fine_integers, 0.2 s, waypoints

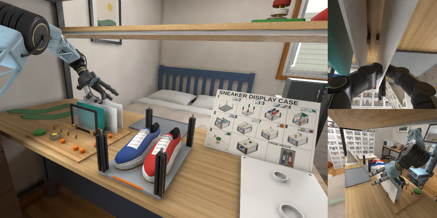R 702 369 153, 19 -58 -79, 96 29 1, 0, tips 0 -10 175, 30 110 168, 0 9 178, -30 110 168. Base. Camera 240 -482 421, 73 61 -31, 65 -76 6
70219,36908,15312,15312,20485,-5088,0,0,-989,17486,3034,11040,16813,0,914,17753,-3034,11044,16824,0,0,0

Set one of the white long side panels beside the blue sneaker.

77912,38827,17344,12304,21634,-3272,10,0,1737,15932,3034,9764,17494,0,-3191,15058,-3034,9951,17485,-9,0,2
